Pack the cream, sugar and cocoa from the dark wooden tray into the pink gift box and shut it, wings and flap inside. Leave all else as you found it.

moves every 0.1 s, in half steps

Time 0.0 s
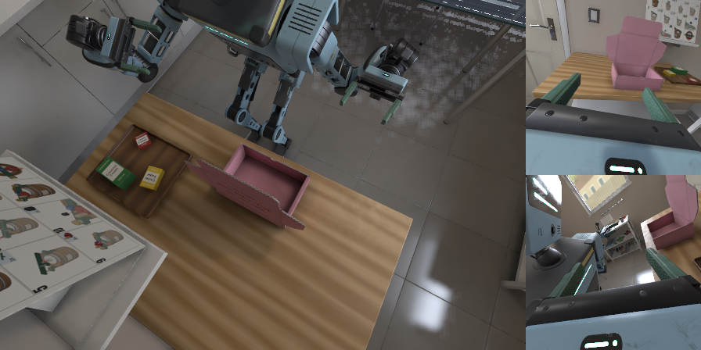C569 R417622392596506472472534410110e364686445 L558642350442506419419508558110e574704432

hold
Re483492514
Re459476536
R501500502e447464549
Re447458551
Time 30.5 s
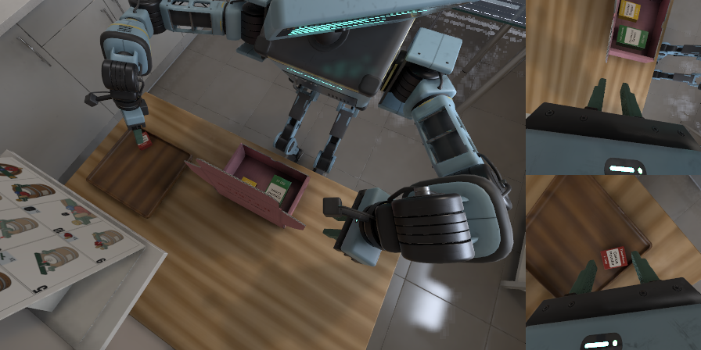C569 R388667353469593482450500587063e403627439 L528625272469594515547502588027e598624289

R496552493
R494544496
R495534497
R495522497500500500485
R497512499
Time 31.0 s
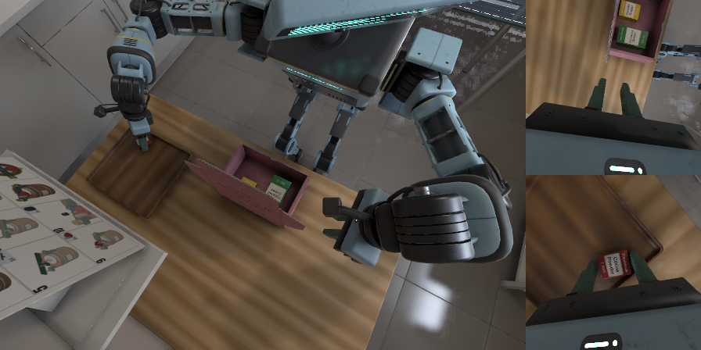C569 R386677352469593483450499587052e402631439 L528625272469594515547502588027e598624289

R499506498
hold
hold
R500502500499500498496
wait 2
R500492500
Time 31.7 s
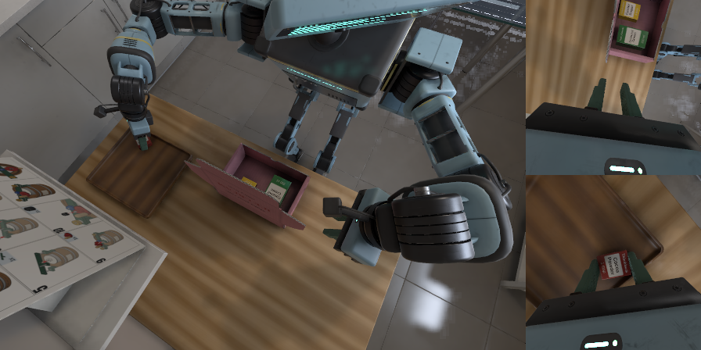C569 R386677352469593482450500587050e402631439 L528625272469594515547502588027e598624289

R502476499
R504450499
R511432496501498502500e503474495
R538438488501492502500e502474487
R567454480500488500500e501480479
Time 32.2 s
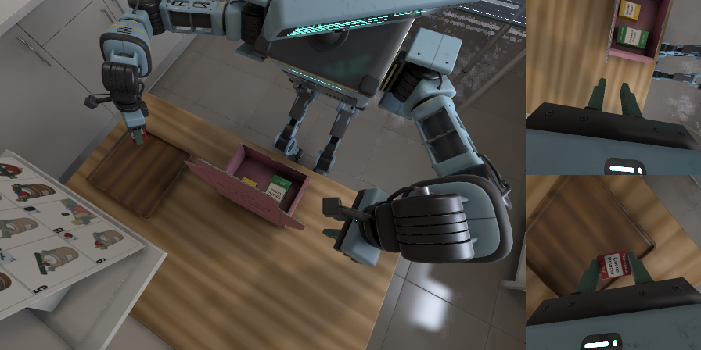C569 R388665351469593482449500586050e403626437 L528625272469594515547502588027e597624289

R586474474500486500500e501482472
R595486469500484500500e502484461
R599492468500484500500e503484457
R599492470500484500500e505482452
R598490470502484499500e507480449
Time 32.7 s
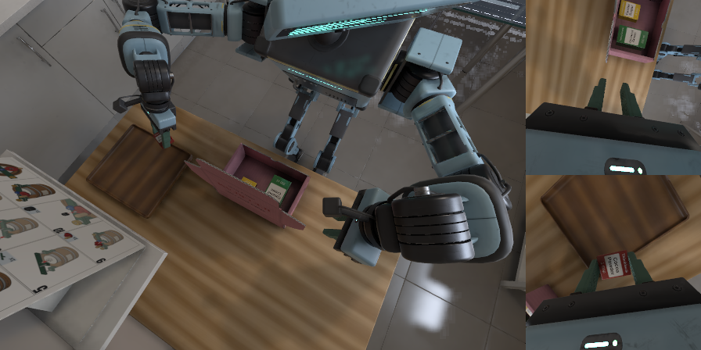C569 R416659343472593477436500577050e404621427 L528625272469594515547502588027e597624289

R598492470501482497500e510484442
R599492468499482498500e514478441
R599492470500484500500
R598490470500484500500
R597492468500482500500
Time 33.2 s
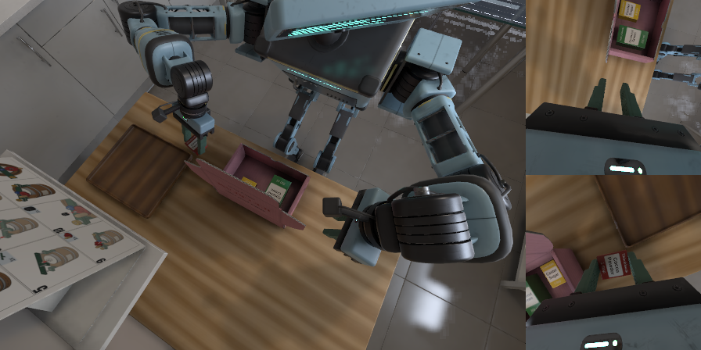C569 R440657336476593474426499567050e408616410 L528625272469594515547501588027e597624289

R597492468499482498500
R599492470499484498500
R597494468500484500500e542476429
R594498467500484500500e548478429
R587506465500484500500e546490434
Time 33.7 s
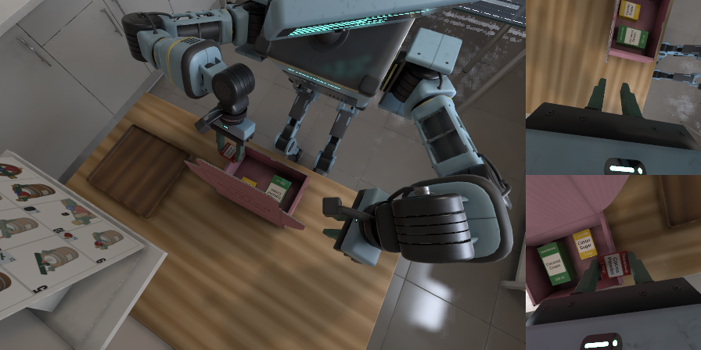C569 R467655327480593470416500554050e419610390 L528625272469594515547502588027e597624289

R575512467499488498500e544498441
R553512474499492498500
R530510484500494500500
R512506492
hold
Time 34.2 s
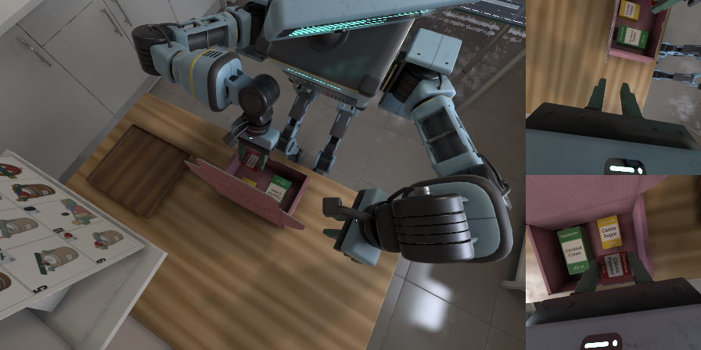C569 R482658321483593469412500547050e427610380 L528625272469594515547502588027e597624289

hold
hold
hold
R502510499
R501522497500502500500
R501540497
